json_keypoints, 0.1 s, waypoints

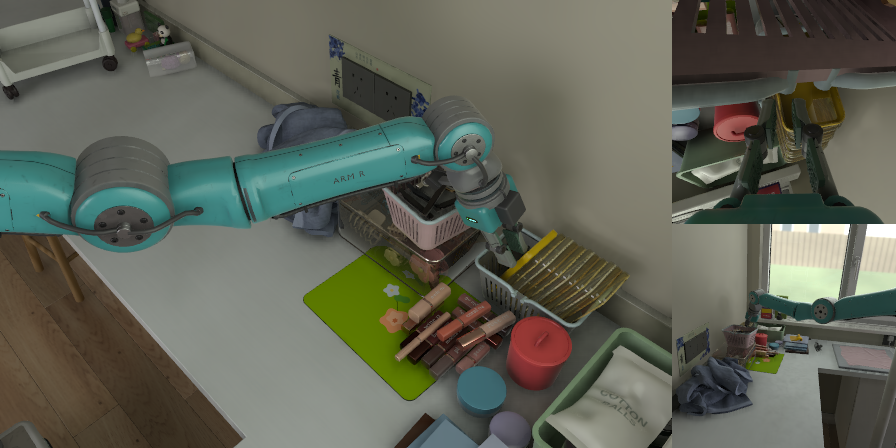R 1079 -484 141, 29 -32 -90, 96 7 28, 16. Camera 506 -756 823, 46 52 -72, 72 -69 -4
{"arm": {"points": [1044.6, -445.8, 249.3, 1062.0, -484.9, 135.8, 1096.5, -482.4, 145.9]}}

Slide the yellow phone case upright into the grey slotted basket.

{"arm": {"points": [1047.6, -451.5, 252.1, 1066.0, -488.6, 137.3, 1107.6, -483.3, 150.7]}}
